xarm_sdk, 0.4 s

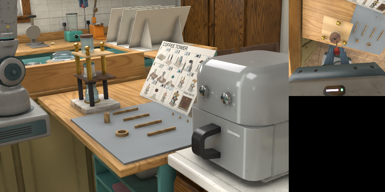R 441 142 1364, 2 0 -100, 35 -94 1, 17. Base. Camera -154 -1482 1422, 46 85 -27, 87 -48 -5
arm.set_servo_cartesian([440.6, 142.2, 1363.9, 179.4, -1.0, 20.7])
arm.set_gripper_position(128)
base.move(0.0, 0.0, 0.0)

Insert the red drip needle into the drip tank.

arm.set_servo_cartesian([442.3, 150.4, 1350.4, 179.9, -1.0, 21.5])
arm.set_gripper_position(3)
base.move(0.0, 0.1, 0.0)
